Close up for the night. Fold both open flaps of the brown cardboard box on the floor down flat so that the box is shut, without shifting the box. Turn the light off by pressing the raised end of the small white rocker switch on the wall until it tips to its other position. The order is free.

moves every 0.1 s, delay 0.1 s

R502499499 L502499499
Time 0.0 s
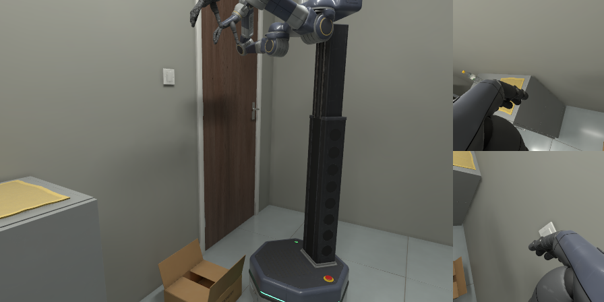C511 R500432646500600500402500479096t515488623i521606624m504606625r487607622l472604602e529427714 L479428570500600500598500521096t515512623i521394624m504394625r487393622l472396602e528415511

Lt507496501i500497499m500499500
Lt537474501i501491496m500491499r500496499
Lt558443487i503475486m500478495r499487495l497496497
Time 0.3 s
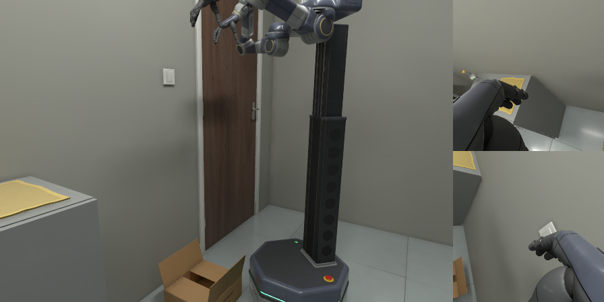C511 R500432646500600500402500479096t515488623i521606624m504606625r487607622l472604602e529427714 L479428570500600500598500521096t519510624i521393624m504393625r487393622l472396602e528415511

Lt551418467i505470479m500461483r497472485l494491493
Lt511412453i505470475m500464479r496469480l490484486
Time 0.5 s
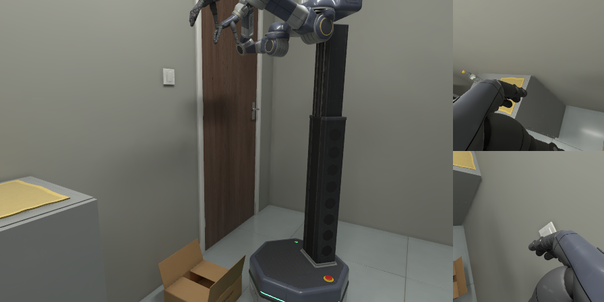C511 R500432646500600500402500479096t515488623i521606624m504606625r487607622l472604602e529427714 L479428570500600500598500521083t564476619i523379617m504378623r487384619l471395602e528415511

Lt486438464i503484485r496479484l491484485
Lt480468481i501495495m501491491l494492492
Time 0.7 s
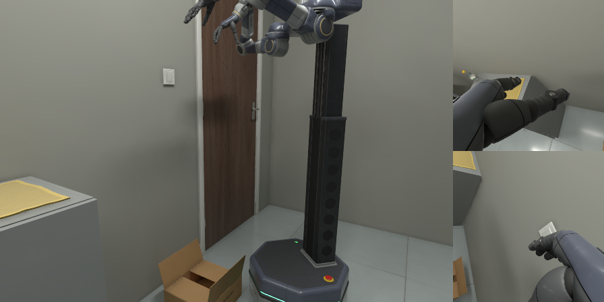C511 R500432646500600500402500479096t515488623i521606624m504606625r487607622l472604602e529427714 L479428570500600500598500521046t576418587i526362603m504352608r484362605l465386595e528415511

Lt488490495i501498498m501500499r499498498
Lt495503506i501508507m500530520r500511509l499501500
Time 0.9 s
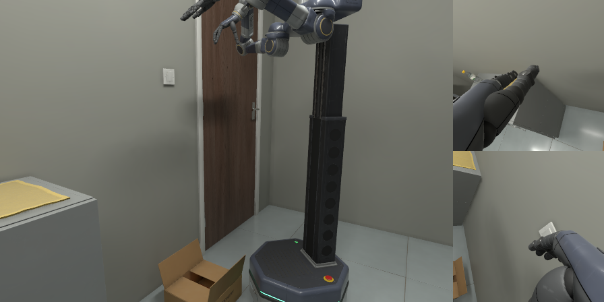C511 R500432646500600500402500479096t515488623i521606624m504606625r487607622l472604602e529427714 L479428570500600500598500521032t562400577i526360601m504348603r483358601l462382591e528415511

Lt491510513i502519514m500585516r503558521l502525513
Lt484517515i502527518m501606475r507598494l511566504
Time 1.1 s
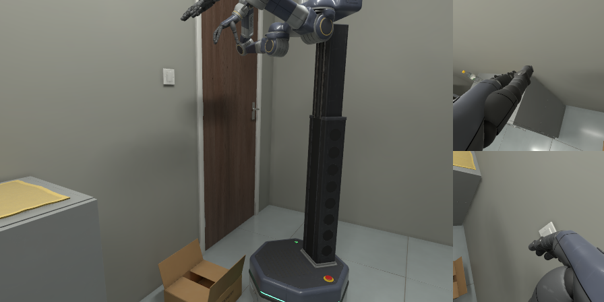C511 R500432646500600500402500479096t515488623i521606624m504606625r487607622l472604602e529427714 L479428570500600500598500521022t558401580i527364605m504365617r483365607l461384593e528415511

Lt478517511i501521513m501578444r507588452l516577470
Lt481513507r505546439l512551450
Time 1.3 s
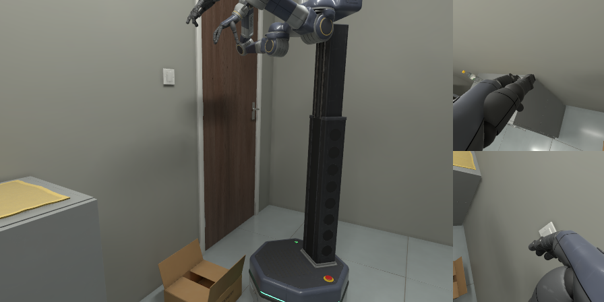C511 R500432646500600500402500479096t515488623i521606624m504606625r487607622l472604602e529427714 L479428570500600500598500521000t547412591i529381617m505449604r486439612l470431605e528415511

Lt490506502i500506503l506515460
Lt497503501i500503501m500500493l503500486
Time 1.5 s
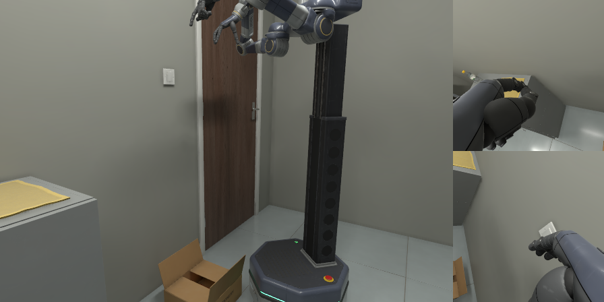C511 R500432646500600500402500479096t515488623i521606624m504606625r487607622l472604602e529427714 L479428570500600500598500521000t536418594i529387620m505461573r490464572l476464571e528415511

Lt500502500m500499495r500499497l501499495
Rt507504501i500503499m500501500 Lt500502500l501499498
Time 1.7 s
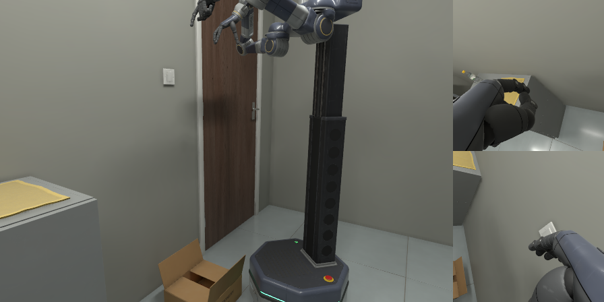C511 R500432646500600500402500479096t515488623i521606624m504606625r487607622l472604602e529427714 L479428570500600500598500521000t533421595i529390621m505461567r490463560l478463557e528415511

Rt537527501i501509496m500509499r500504499
Rt558557487i503525486m500522495r499513495l497504497 Ll500500499
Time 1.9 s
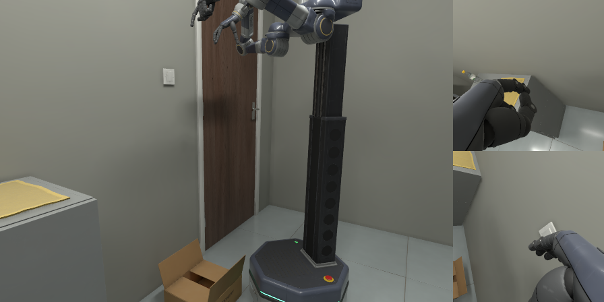C511 R500432646500600500402500479096t519490624i521607624m504607625r487607622l472604602e529427714 L479428570500600500598500521000t533422595i529390621m505460565r490462559l478463555e528415511

Rt551582467i505530479m500539482r497528485l494509493
Rt511588453i505530475m500535479r496531480l490516486
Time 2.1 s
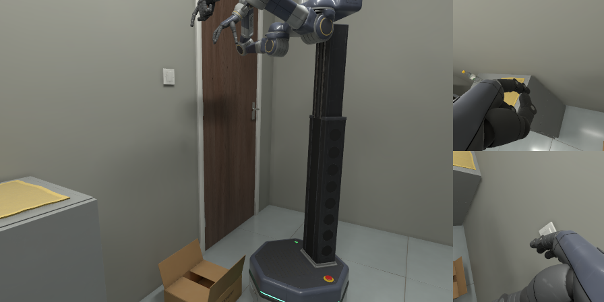C511 R500432646500600500402500479082t564525619i523621617m504622623r487615619l471605602e529427714 L479428570500600500598500521000t533422595i529390621m505460564r490462559l478463555e528415511

Rt486562464i503516485m501522484r496522484l491516485
Ri501505495m501507493r498509492l494508492
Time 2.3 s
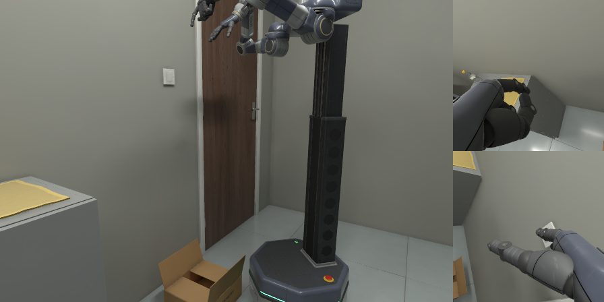C511 R500432646500600500402500479045t577583586i526638603m504648607r484638605l465614595e529427714 L479428570500600500598500521000t533422595i529390621m505460564r490462559l478463554e528415511

Rt487510496i501502498m500499501
Rt493499505i501492507m500473517r500488509l499499500
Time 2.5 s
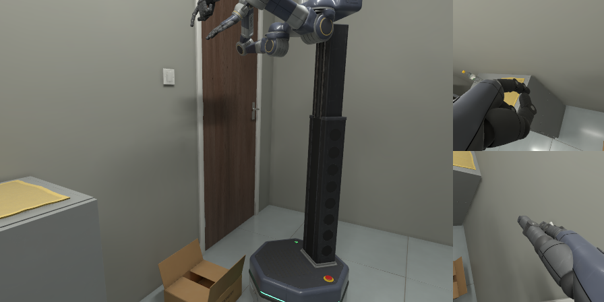C511 R500432646500600500402500479032t564599577i526641600m504651604r483642601l462619590e529427714 L479428570500600500598500521000t533422595i529390621m505460564r490462559l478463554e528415511

Rt491490513i502481514m500417515r503439520l502475513
Rt484483516i502473518m501395474r506402491l511434504
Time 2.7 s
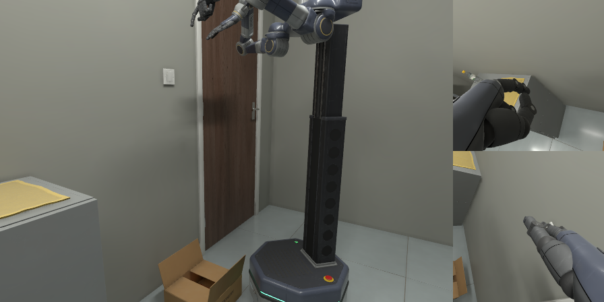C511 R500432646500600500402500479026t559601578i527639602m504644610r483640603l461617592e529427714 L479428570500600500598500521000t533422595i529390621m505460564r490462559l478463554e528415511

Rt477481512i501479513m501422445r507413450l516423470
Rt481488505r503457439l512449450
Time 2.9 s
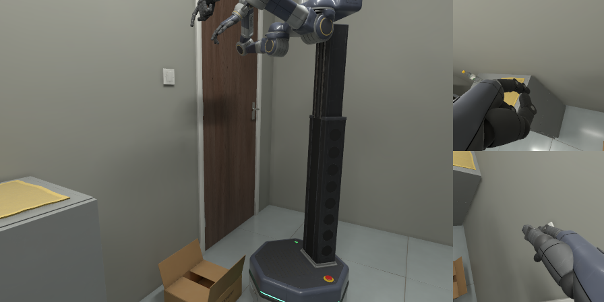C511 R500432646500600500402500479000t547589592i529619617m505551604r488559610l470569605e529427714 L479428570500600500598500521000t533422595i529390621m505460564r490462559l478463554e528415511

Rt492493503i500494503m500496479r501493463l506485460
Rt498498500i500497501m500500493l503500486
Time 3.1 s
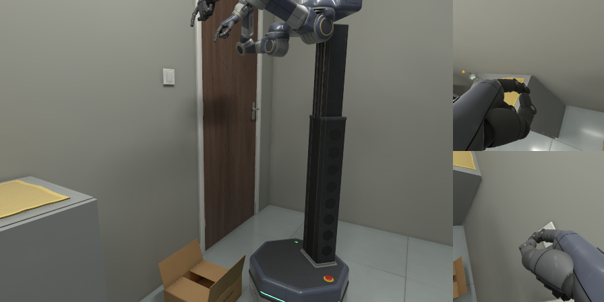C511 R500432646500600500402500479000t533581594i529612621m505540570r490537564l477536563e529427714 L479428570500600500598500521000t533422595i529390621m505460564r490462559l478463554e528415511

Rt500498500m500501495l501501495
R501501499l501501498 L501501499
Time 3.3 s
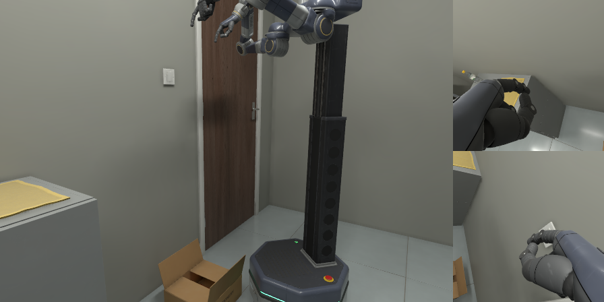C511 R500432646500600500402500479000t534580595i529610621m505539567r490538559l478537557e529427714 L479428570500600500598500521000t533422595i529390621m505460564r490462559l478463554e528415511

R502503499e499504500 L502503499e500504500
R502506499m500500499l500500499e499507500 L502506499e500507500
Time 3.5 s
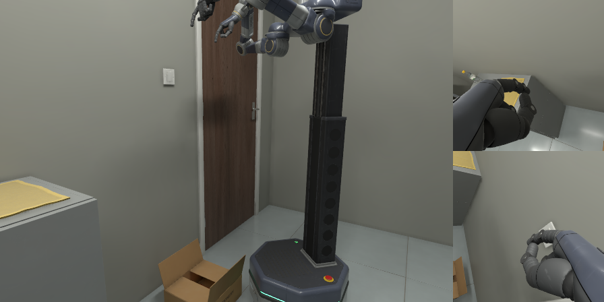C511 R500433646500600500402500479000t533579594i529610621m505540565r490538559l478537555e529428714 L479429570500600500598500521000t533422595i529390621m505460564r490462559l478463554e528416510

R502509499e500510500 L502509499e500511500
R501512499e500513500 L501512499e500514500
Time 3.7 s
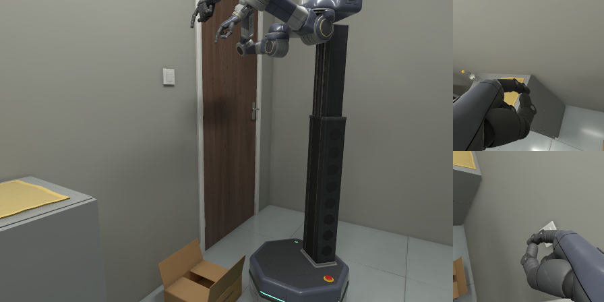C511 R500434646500600500402500479000t533578594i529610621m505540564r490538559l478537555e529430714 L479430570500600500598500521000t533422595i529390621m505460564r490462559l478463554e528418510

R501515500e499516499 L501515499e500517500
R502518500e499519499 L502518500e500519500
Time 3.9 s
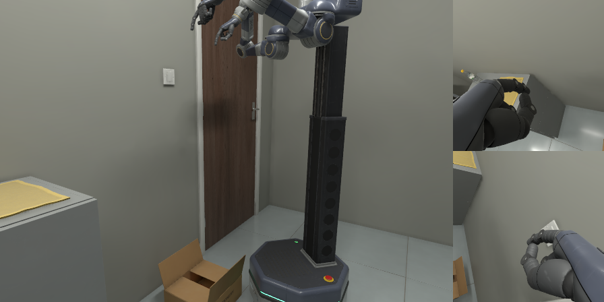C511 R500438646500600500402500479000t533578594i529610621m505540564r490538559l478537554e529434714 L479434570500600500598500521000t533422595i529390621m505460564r490462559l478463554e528422510

R502521499e499522500 L502522500e500522500
R502524499e499524500 L502524499e499524499
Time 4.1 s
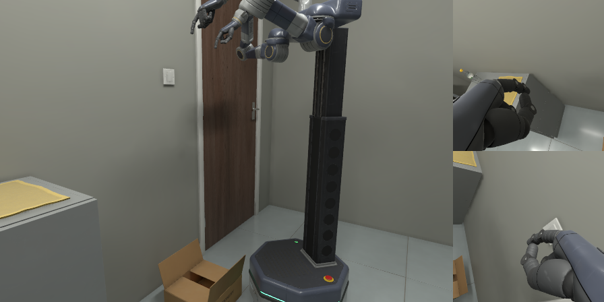C511 R500442646500600500402500479000t533578594i529610621m505540564r490538559l478537554e529438714 L479438570500600500598500521000t533422595i529390621m505460564r490462559l478463554e528426510

R502524499e500523500 L502524499e499523499
R502522499e500522500 L502522499e500522499
